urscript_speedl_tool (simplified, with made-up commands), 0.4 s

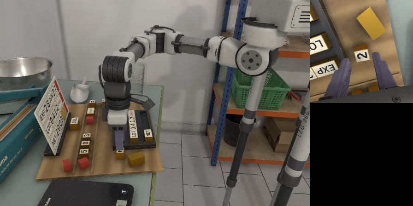R -86 452 599, 1 100 0, 4 0 -100, 35. Base. Camera 521, 2 47 88, 100 -3 0

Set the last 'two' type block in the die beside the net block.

speedl(in_tool([0.001, 0.002, 0.043, 0.00, 0.00, 0.05]), a=5)
rq_move(174)
set_base([0.000, 0.000, 0.000])
